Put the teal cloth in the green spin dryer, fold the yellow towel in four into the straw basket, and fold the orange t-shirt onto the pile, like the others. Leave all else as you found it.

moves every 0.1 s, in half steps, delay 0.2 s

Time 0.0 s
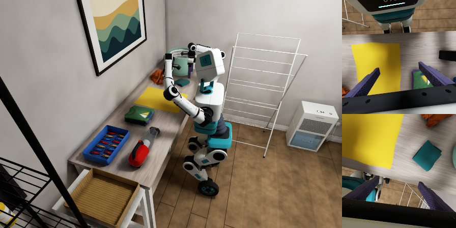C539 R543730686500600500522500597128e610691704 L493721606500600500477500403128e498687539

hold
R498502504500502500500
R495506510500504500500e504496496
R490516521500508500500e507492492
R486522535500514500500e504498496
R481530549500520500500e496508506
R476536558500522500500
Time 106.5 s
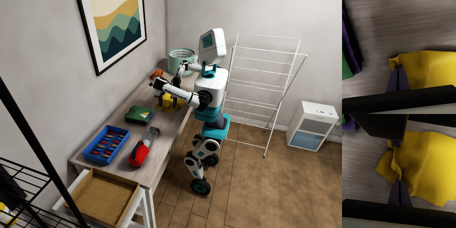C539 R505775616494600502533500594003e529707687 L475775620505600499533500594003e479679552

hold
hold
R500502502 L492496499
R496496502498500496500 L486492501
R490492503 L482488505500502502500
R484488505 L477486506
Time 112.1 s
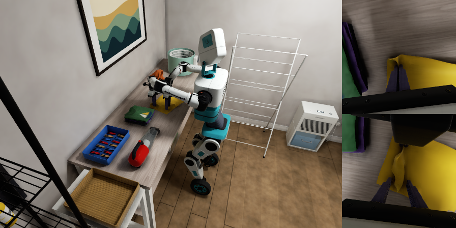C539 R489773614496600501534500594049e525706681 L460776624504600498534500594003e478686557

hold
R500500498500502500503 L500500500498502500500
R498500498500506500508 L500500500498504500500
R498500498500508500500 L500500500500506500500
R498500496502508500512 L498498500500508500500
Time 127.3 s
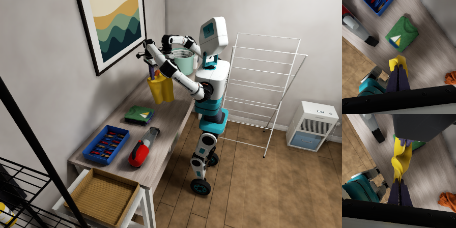C539 R488688605496600496440500580003e530646666 L463688586504600504441499580003e495633518

R489500485500480500500 L502500466500478500500
R493500487500482500500 L502500470500480500500
R495500492500486500500e501492488 L502498478500486500500
R496498496500490500500e505488492 L501498486498492500500
R498498498e504492496 L501500492
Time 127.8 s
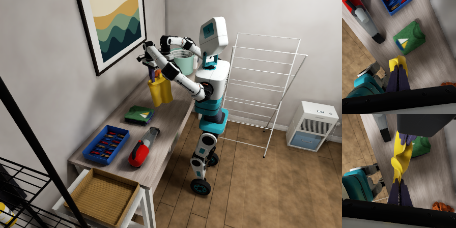C539 R486688601497600496427501569003e529646661 L464688578503600504427500568002e498633510

hold
hold
hold
hold
L500500502502500500500
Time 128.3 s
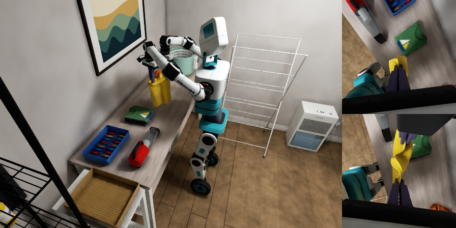C539 R485688601497600496426500567003e529645661 L464688577503600503426500567002e498633510

hold
hold
B498500504
B494500515
R502500498 L500500498 B488500530
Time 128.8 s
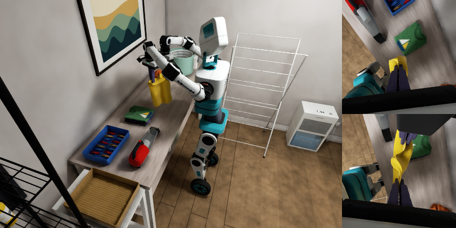C539 R485688600497600496426500567003e529645661 L464688577503600504426500567002e498633509

R502500494 L502500494 B483499544
B478499555
L502498498500498502500 B474499564
B472498569
R502498498 L502498498 B471498572
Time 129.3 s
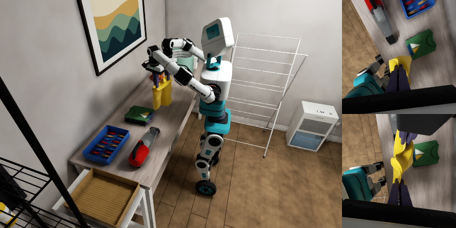C539 R495688577498600495414501551003e526645647 L479688549502600505413499550002e522633492

B471498572
B473498568
B476498560
B480499550
R498500504 B485500538
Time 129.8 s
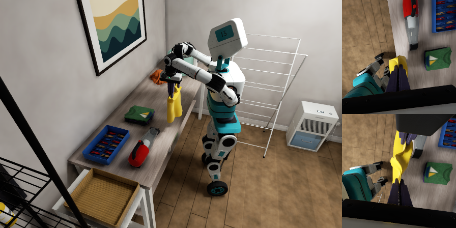C539 R513688553499600495404500529003e526645627 L503688522500600505404499529002e563633476

L498502502 B491500524
L496502502 B496500511
R496502504 B499500506
L498500502 B500500512
L500500500 B500500522
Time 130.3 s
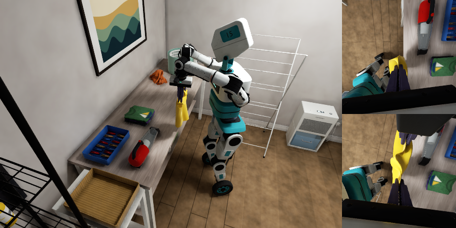C539 R519688546499600495402500521003e527645620 L513688515500600505402499521002e576633473

R504498496 B500500532
L502500498 B500500540
R500500498 B500500548
B500500556
L502500498 B500500563
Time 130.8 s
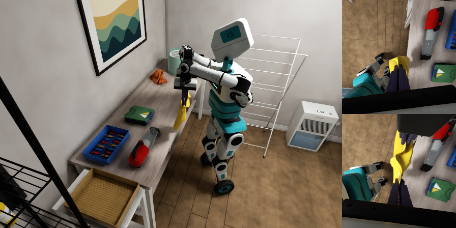C539 R525688535500600495400500509003e523645609 L522688503500600505400499508002e590633469

B500500568
B500500572
B500500576
B500500579
B500500581
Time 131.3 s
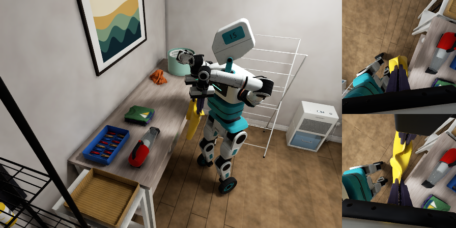C539 R540688513501600495402500482003e519645584 L545688481498600505402499482002e620633467

B500500581
R502500500 B500500580
B500500578
L500498500500500498500 B500500576
B500500572
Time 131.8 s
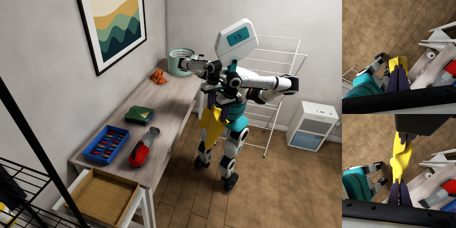C539 R564688494503600496412500453003e522645556 L578688466497600504412499453002e654633475

L500500500 B500500567
B500500561
B500500555
R498498500 L498500500 B500500547
B500500539
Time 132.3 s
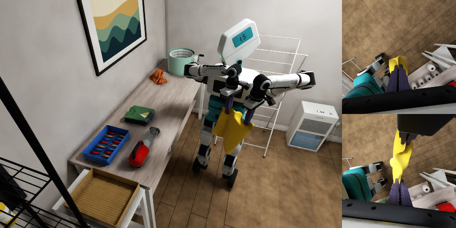C539 R586688485504600496426500433003e531645534 L608688461496600504426500433002e678633488

B500500531
B500500522
L498500500 B500500512
R498500502 B501500504
B506500500
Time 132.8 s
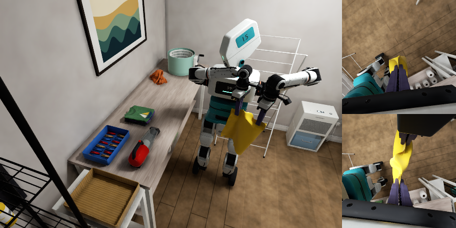C539 R596688482504600497433500426003e536645526 L620688461496600503433500425002e687633495

R498500500 B514500500
B523500500
B532500500
B539500500
B546500500
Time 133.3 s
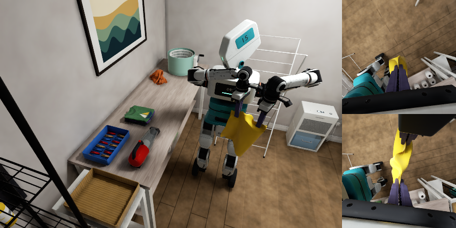C539 R593688474504600496433500426003e532645517 L617688452496600503433500425002e684633487

B552500500
B557500500
B561500500
B565500500
B568500500
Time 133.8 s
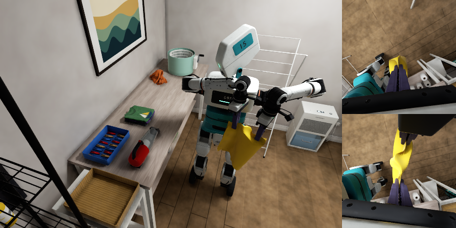C539 R582688447504600497433500426003e522645490 L606688425496600503433500425002e673633460

B570500500
B570500500
B569500500
B568500500
B566500500
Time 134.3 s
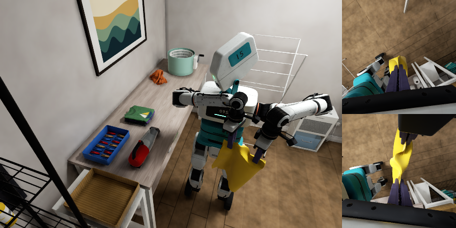C539 R569688411504600497433500426003e508645455 L593688390496600503433500425002e660633424

B562500500
B557500500
B552500500
B546500500
B539500500
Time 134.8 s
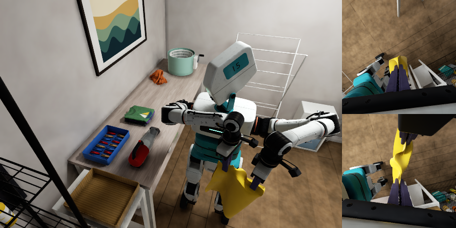C539 R557688380504600497433501426003e497645424 L581688359496600503433500425002e648633393

B531500500
B523500500
B515500500
B507500500
hold
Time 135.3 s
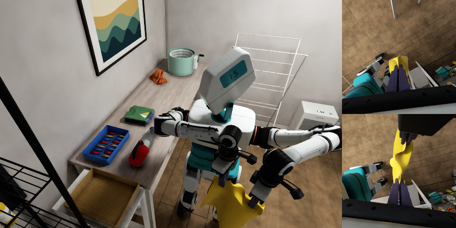C539 R551688365504600497433501426003e491645409 L575688344496600503433500425002e642633379

hold
hold
hold
hold
hold
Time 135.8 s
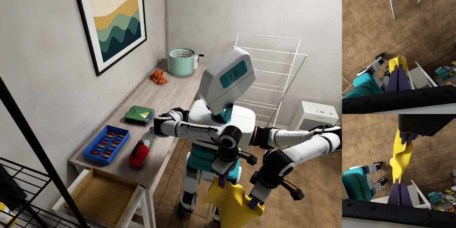C539 R551688366504600497433500426003e491645409 L575688344496600503433500425002e642633378

hold
hold
hold
hold
hold
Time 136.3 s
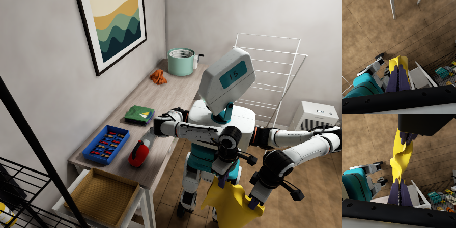C539 R551688366504600497433500426003e491645409 L575688344496600503433500425002e642633378

hold
hold
hold
hold
hold
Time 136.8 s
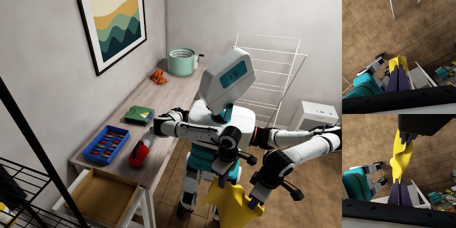C539 R551688366504600497433500426003e491645409 L575688344496600503433500425002e642633378

hold
hold
hold
hold
hold
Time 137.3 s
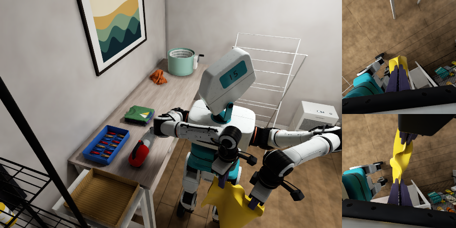C539 R551688366504600497433500426003e491645409 L575688344496600503433500425002e642633378

hold
hold
hold
hold
hold
